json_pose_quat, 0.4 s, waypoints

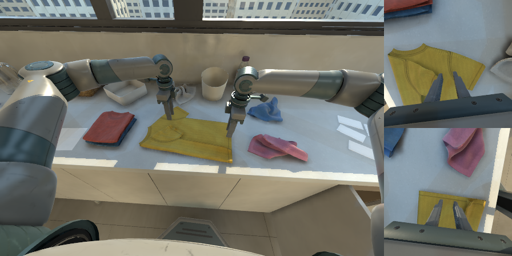R 552 -129 50, -1 0 -100, -100 8 1, 33. L 641 178 50, -1 0 -100, 100 -8 -1, 33. Base. Head 6 47. Camera 135 8 518, 67 7 -74, 10 -99 0
{"right": {"position": [0.552, -0.129, 0.050], "rotation": [0.002, 0.679, -0.734, -0.004], "gripper": 0.033}, "left": {"position": [0.641, 0.178, 0.050], "rotation": [0.001, -0.734, -0.680, 0.005], "gripper": 0.033}, "base": [0.000, 0.000, 0.000], "head": [0.102, 0.829]}

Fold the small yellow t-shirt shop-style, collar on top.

{"right": {"position": [0.595, -0.133, 0.072], "rotation": [0.000, 0.679, -0.734, -0.002]}, "left": {"position": [0.668, 0.176, 0.071], "rotation": [0.000, -0.734, -0.680, 0.003]}}
